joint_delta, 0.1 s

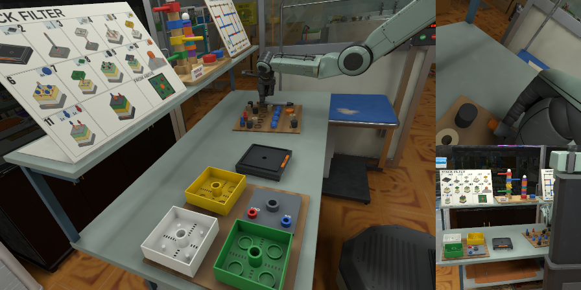R joints 7 40 52 -34 -77 75, 776 -186 36, 9 2 -100, 22 -98 0, 6, tips 20 38 149, 21 73 150, 8 53 83, -13 49 74. Torso joints 715. Base. Camera 316 914 494, 50 -70 -50, -85 -52 -12

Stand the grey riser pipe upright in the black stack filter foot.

R501495535504475482494t500503499i500498499m500500500r500500500 B500500500
